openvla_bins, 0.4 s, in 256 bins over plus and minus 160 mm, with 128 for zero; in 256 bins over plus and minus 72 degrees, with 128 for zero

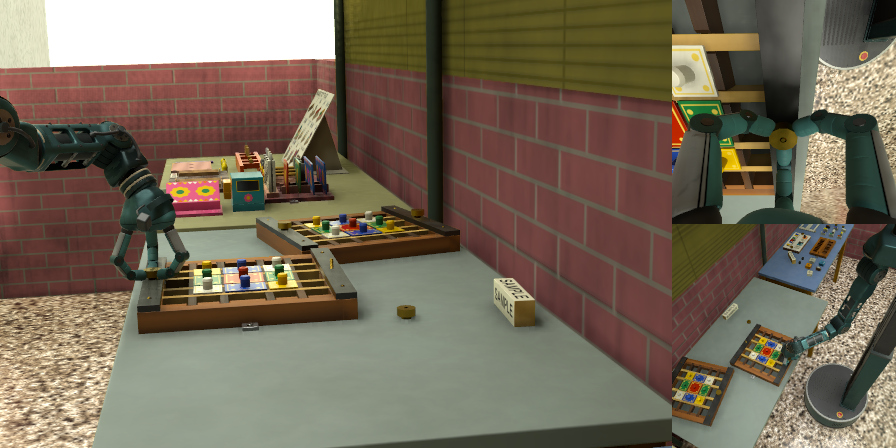R -315 96 1651, 3 98 20, -92 -5 38, 23, tips 0 -20 134, 17 10 134, -17 10 134. Base. Camera 438, -3 -98 -19

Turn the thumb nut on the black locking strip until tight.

128 128 128 128 153 132 13 128 128 128 128 128 129 128 128 128 128 128 128
